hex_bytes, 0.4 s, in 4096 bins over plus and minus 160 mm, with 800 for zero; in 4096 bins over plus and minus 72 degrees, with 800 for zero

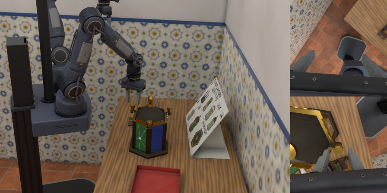R -32 814 1666, 0 100 0, -94 0 35, 43. L -224 569 2192, 0 100 0, 51 0 -86, 110. Camera 1040, 2 43 90, 100 -4 0

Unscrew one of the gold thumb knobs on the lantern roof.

8018038D8800800800A27805802801800800800000
